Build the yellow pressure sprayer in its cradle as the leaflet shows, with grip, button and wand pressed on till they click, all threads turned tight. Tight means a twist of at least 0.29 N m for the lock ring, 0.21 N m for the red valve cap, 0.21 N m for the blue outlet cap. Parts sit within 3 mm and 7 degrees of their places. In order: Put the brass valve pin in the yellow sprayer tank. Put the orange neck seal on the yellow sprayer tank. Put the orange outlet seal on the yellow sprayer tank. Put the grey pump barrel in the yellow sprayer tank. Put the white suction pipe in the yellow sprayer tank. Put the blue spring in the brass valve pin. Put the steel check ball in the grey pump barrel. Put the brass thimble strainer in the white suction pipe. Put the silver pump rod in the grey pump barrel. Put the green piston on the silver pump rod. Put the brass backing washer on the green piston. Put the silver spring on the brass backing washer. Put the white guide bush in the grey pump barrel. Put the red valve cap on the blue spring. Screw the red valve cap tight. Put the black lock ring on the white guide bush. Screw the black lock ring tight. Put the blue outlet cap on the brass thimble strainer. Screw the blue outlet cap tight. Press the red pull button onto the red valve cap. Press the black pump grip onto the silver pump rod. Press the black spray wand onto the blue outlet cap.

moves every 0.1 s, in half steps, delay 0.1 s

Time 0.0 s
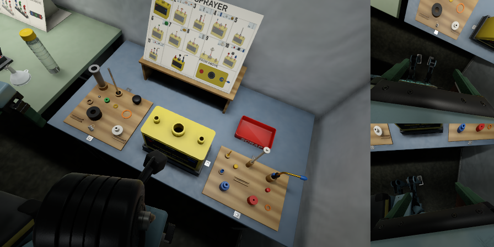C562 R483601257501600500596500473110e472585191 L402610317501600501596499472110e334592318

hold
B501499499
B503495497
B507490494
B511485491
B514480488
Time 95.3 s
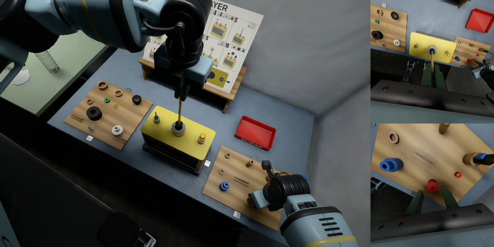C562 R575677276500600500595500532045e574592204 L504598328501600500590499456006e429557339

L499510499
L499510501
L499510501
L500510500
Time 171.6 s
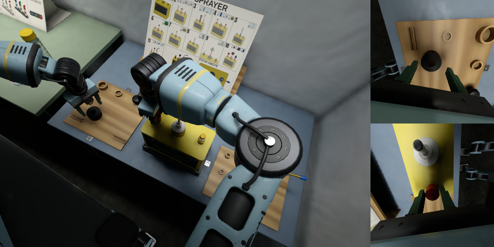C562 R485641337500600500459500409041e538573282 L412677366500600500566500575071e343591351

R500500500500504500500
hold
hold
R500500500500454500500e500498500
R500500500500408500500
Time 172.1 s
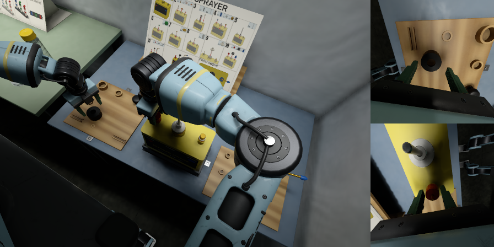C562 R485641337500600500455500411040e538573282 L412677366500600500566500575071e343591351

R500500500500390500500
R499498501499390501500
R500500500499390501500e501510501
R499502501500390500500
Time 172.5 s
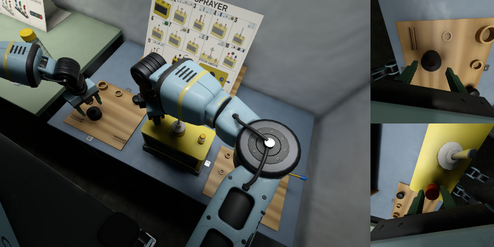C562 R485640337500600500527500404040e538576282 L412677366500600500566500575071e342592351

R500500500500388500500e500504500
R499500499500388500500
R500500500500390500500
R500502500500390500500e501512501
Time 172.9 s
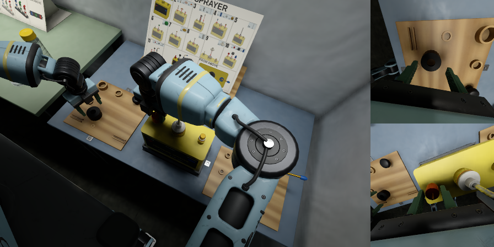C562 R485640337500600500589500455040e538577282 L412676366500600500566500575071e342591351

R499498501500390500500
R500500500500388500500e500502500
R500500500499388501500
R500500500499388501500
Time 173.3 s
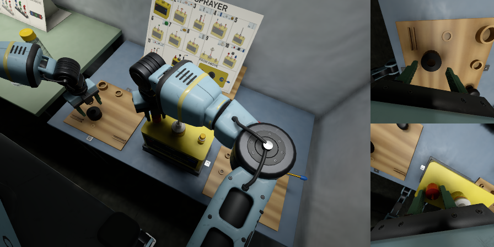C562 R485641337500600500594500535040e539579282 L412677366500600500566500575071e342592351

R500502500500390500500e500506500
R500500500500390500500
R500500500500390500500
R500502500500388500500e503508500
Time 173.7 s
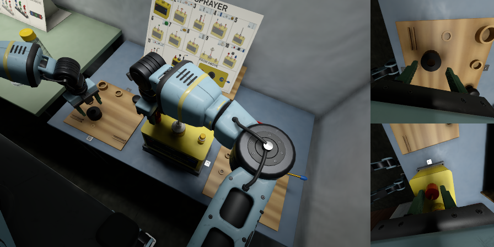C562 R485640337500600500538500592040e539580282 L412676366500600500566500575071e343591351

R500500500500388500500
R500498500500390500500e501500499
R500496500501390501500
R500502500500390500500
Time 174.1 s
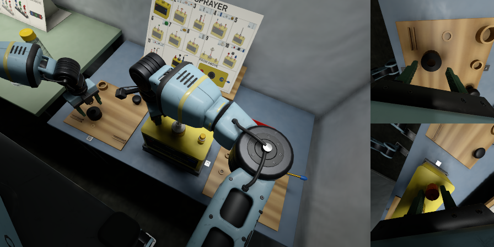C562 R485640337501600500458500591040e539582282 L412677366500600500566500575071e342592351

R500504500499388501500e500504500
R499500501500390500500
R500498500500390500500
R499500499500388500500
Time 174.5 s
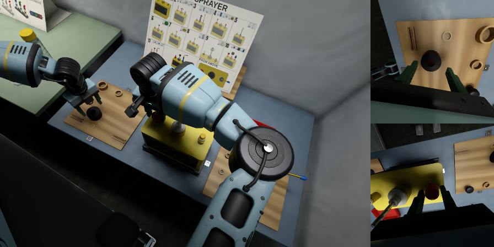C562 R485640337500600500405500530040e539582282 L412677366500600500566500575071e343591351

R500500500500388500500e501500499
R500500500500396500500
R500500500500434500500
hold
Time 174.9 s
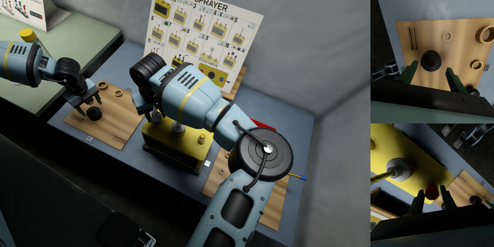C562 R485640337500600501412500452040e539583282 L412677366500600500566500575071e343591351

hold
R500500500499500501460
hold
hold
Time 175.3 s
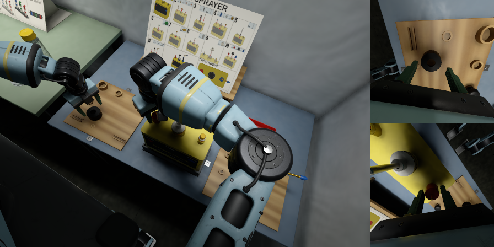C562 R485641337500600500418500443039e539584282 L412677366500600500566500575071e343591351

hold
hold
hold
R500500500501546499500
R500500500501592499500e499492501
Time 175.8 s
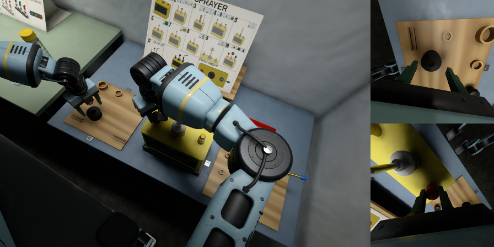C562 R485641337500600500416500446030e539584282 L412677366500600500566500575071e343591351

R500500500500610500500
R500500500501610499500
R500500500500610497500e499496501
R500500500499612499500
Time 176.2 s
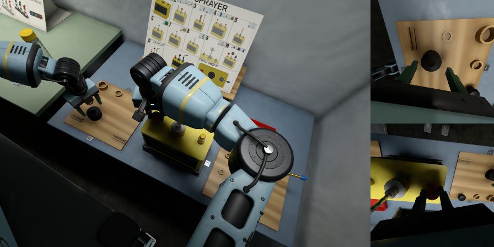C562 R485641337500600500403499523030e540583282 L412677366500600500566500575071e343592351

R500500500500612497500e497488500
R500500500500612497500
R500500500499612499500
R500500500499610499500e497494503
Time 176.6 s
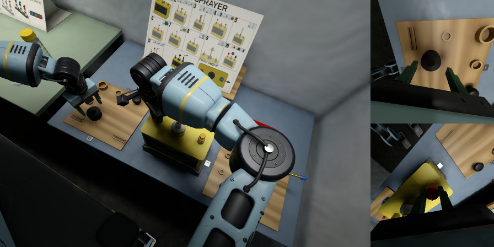C562 R485641337500600501452499588030e539582282 L412677366500600500566500575071e343591351

R500500500499610499500
R500500500499612499500
R500500500499610499500e496490501
R500500500499610499500
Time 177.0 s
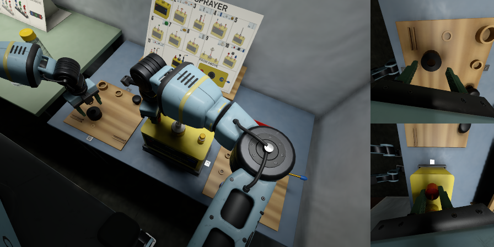C562 R485641337500600501532499595030e539581282 L412677366500600500566500575071e342592351

R500500500497612500500
R501500499497612500500e499494501
R501500499497610500500
R501500499497610500500
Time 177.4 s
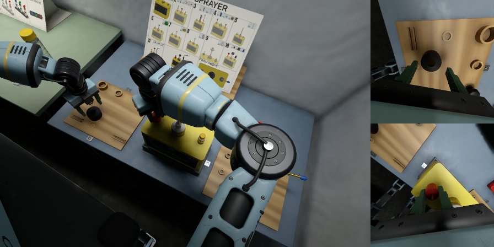C562 R485641337500600500591500541030e539580282 L412677366500600500566500575071e342592351

R501500499499610501500e497488500
R500500500499612501500
R500500500499612501500
R499500499500612500500
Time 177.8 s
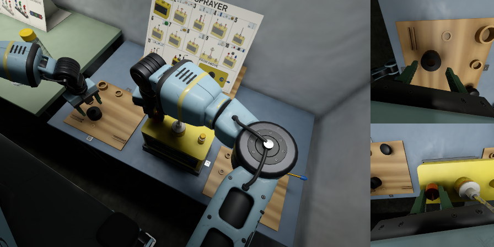C562 R485641337500600500592500461030e539578282 L412677366500600500566500575071e343591351

R500500500500612500500e499488499
R500500500500610500500
R500500500500610500500
R500500500500612500500e499486499
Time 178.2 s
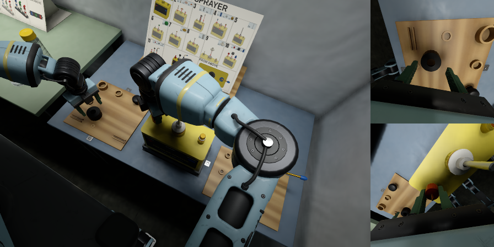C562 R485641337500600500534500406030e538576282 L412677366500600500566500575071e343591351

R500500500500612500500
R501500499500604500510
R501500499500564500500
R500500500501524499500
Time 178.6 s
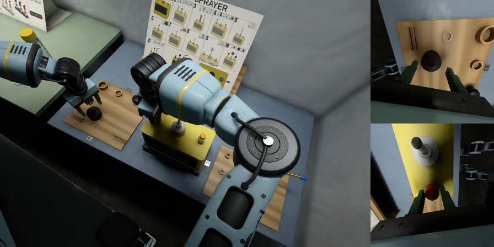C562 R485641337499600500459500409040e538574282 L412677366500600500566500575071e343591351

hold
hold
hold
R500500500500456500500
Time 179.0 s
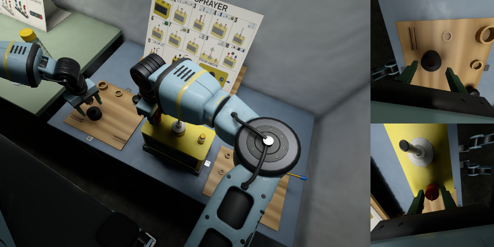C562 R485641337500600500455500411040e538574282 L412677366500600500566500575071e343591351

R500500500499414501500e503508500
R500500500499398501500
R500500500500396500500e504510499
R500498500500396500500
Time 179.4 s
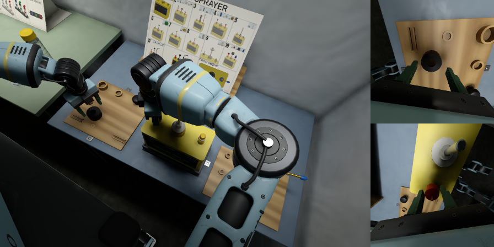C562 R485641337500600500513500401040e538576282 L412677366500600500566500575071e342592351

R500502500500396500500e499504501
R500500500500396500500
R500500500500396500500
R500502500499398501500
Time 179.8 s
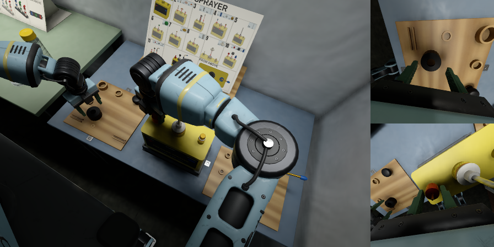C562 R485641337500600500579500438040e538577282 L412677366500600500566500575071e342592351

R500500500499398501500e500504500
R500498500500396500500
R500500500500396500500
R500502500500396500500
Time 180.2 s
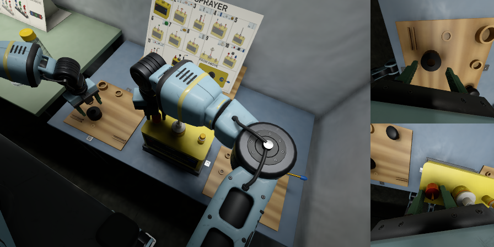C562 R485641337500600500599500511040e539578282 L412677366500600500566500575071e343591351

R501500501500396500500e500500500
R500498500500398500500
R500500500500396500500
R500500500500396500500
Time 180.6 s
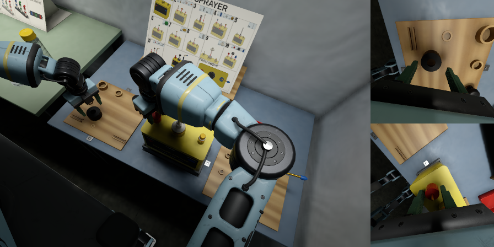C562 R485641337501600500564500577040e539580282 L412677366500600500566500575071e343591351

R500500500500398500500e500502500
R500500500499398501500
R500500500499396501500
R500502500500396500500e503506500
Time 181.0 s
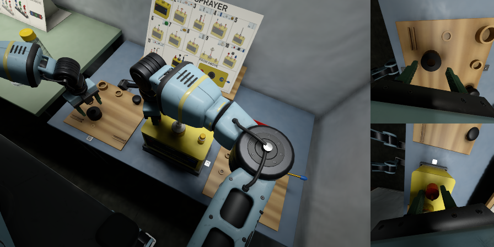C562 R485641337500600500492500600040e539581282 L412677366500600500566500575071e343591351

R500500500500396500500
R500500500500396500500e501500499
R499498501501396501500
R500502500500398500500
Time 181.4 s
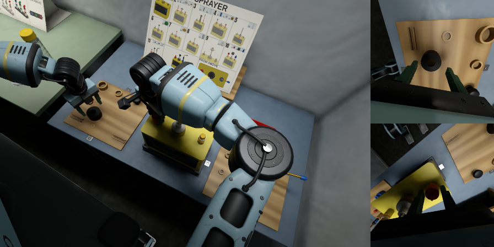C562 R485641337500600500425500566040e539582282 L412676366500600500566500575071e342592351

R500502500500398500500e500502500
R500498500500396500500
R500498500500396500500
R499500499499396501500
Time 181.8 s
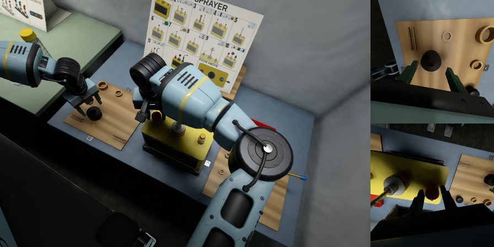C562 R485641337500600500400500495040e539583282 L412677366500600500566500575071e343591351

R500500500499404501500e501500499
R500502500500440500500
R500500500
hold
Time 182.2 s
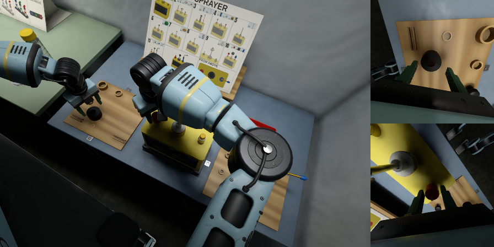C562 R485641337500600500418500443040e539584282 L412677366500600500566500575071e343591351

R500500500500500500460
hold
hold
hold
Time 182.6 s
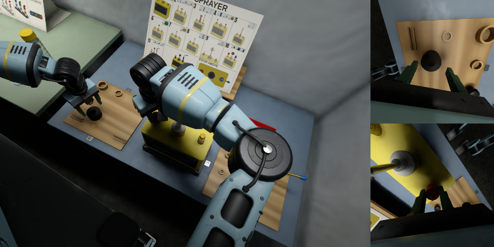C562 R485641337500600500418500442031e539584282 L412677366500600500566500575071e343591351

hold
hold
R500500500500546500500
R500500500500592500500
R500500500500610500500e499494501
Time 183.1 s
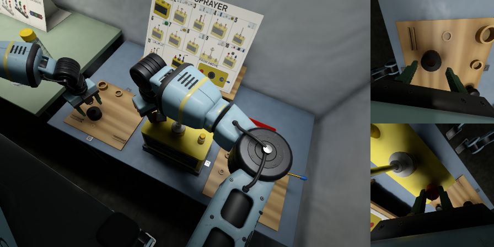C562 R485641337500600500412500453031e539584282 L412677366500600500566500575071e343591351

R500500500500610500500
R500500500500612500500
R500500500501612499500e500494500
R500500500501610499500
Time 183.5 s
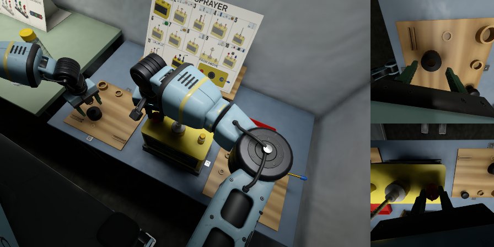C562 R485641337500600500406500533031e539583282 L412677366500600500566500575071e342592351

R500500500500610500500
R500500500500612500500e497490500
R500500500499612499500
R500500500499610499500
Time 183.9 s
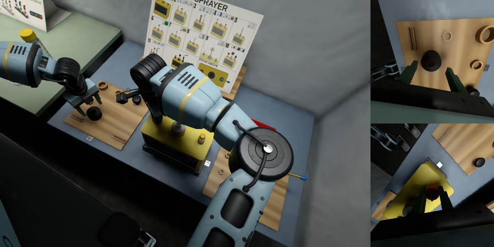C562 R485641337500600500460500592031e539582282 L412677366500600500566500575071e342592351

R501500499499610499500e497494503
R501500499499612499500
R501500499499612499500
R500500500499612499500e499496501
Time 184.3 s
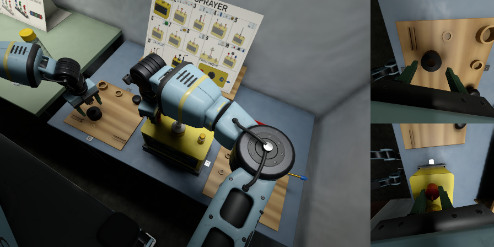C562 R485641337500600500540500591031e539581282 L412677366500600500566500575071e343592351

R500500500499610499500
R500500500500610500500e497488500
R500500500500612500500
R500500500499612499500
